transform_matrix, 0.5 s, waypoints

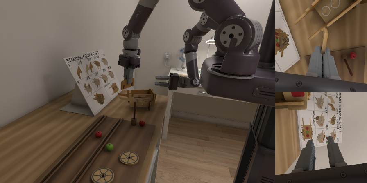R 401 -236 122, 90 43 0, -6 12 99, 28. L 480 15 170, 3 -1 -100, -97 24 -3, 6. Base. Camera 114 819 432, 34 -88 -33, -92 -38 7
right matrix: -0.427 -0.057 0.903 0.401 0.895 0.121 0.430 -0.236 -0.133 0.991 -0.001 0.122; gripper: 0.028
left matrix: -0.238 -0.971 0.030 0.480 -0.971 0.238 -0.012 0.015 0.005 -0.033 -0.999 0.170; gripper: 0.006
base: 0.000 0.000 0.000

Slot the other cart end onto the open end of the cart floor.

right matrix: -0.427 -0.057 0.903 0.401 0.894 0.120 0.431 -0.236 -0.133 0.991 0.000 0.122
left matrix: 0.337 -0.941 0.015 0.482 -0.941 -0.338 -0.012 -0.028 0.016 -0.010 -1.000 0.156; gripper: 0.005
